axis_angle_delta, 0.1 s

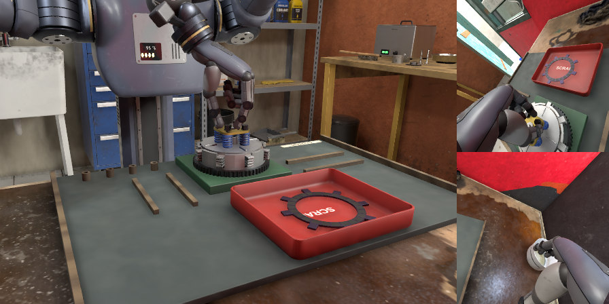R 461 -346 297, 0 0 -100, 92 -39 0, 96, tips 15 -12 123, 21 106 124, 4 106 125, -13 107 122, -28 104 102. L 467 27 112, 1 0 -100, -52 -85 0, 6, tips 15 -31 125, 16 -61 125, 6 -44 74, -10 -40 66, -22 -39 59. Camera 1060 -232 268, -87 38 -31, 40 92 2

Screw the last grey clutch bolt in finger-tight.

right position: 0.0 0.1 0.0; rotation: 0.05 0.51 0.86 0.1
left position: 0.0 0.0 -0.2; rotation: 0.00 0.00 1.00 24.5; gripper: 0.0; thumb: 0.0 -0.6 -0.1; index: 0.0 0.4 0.0; middle: 0.0 0.0 0.0; ring: 0.0 0.0 -0.1; little: 0.0 0.1 -0.1
